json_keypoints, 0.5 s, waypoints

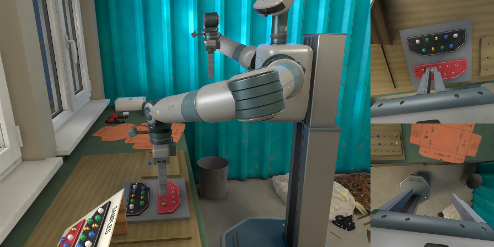R 324 -261 336, 0 0 -100, 0 -100 0, 128. L 464 428 63, 0 0 -100, 18 -98 0, 11. Base. Camera 300 1240 537, 10 -95 -29, -99 -10 -3
{"right": {"points": [324.7, -260.6, 455.9, 324.4, -186.8, 335.8, 324.4, -334.8, 336.0]}, "left": {"points": [463.8, 428.4, 183.4, 466.7, 413.0, 63.5, 461.2, 443.4, 63.4]}, "base": [0.0, 0.0, 0.000]}

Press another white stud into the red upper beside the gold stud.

{"right": {"points": [324.7, -260.5, 455.9, 324.4, -186.6, 335.9, 324.5, -334.6, 336.0]}, "left": {"points": [464.0, 429.7, 167.0, 465.9, 419.7, 47.0, 462.3, 439.6, 47.0]}}
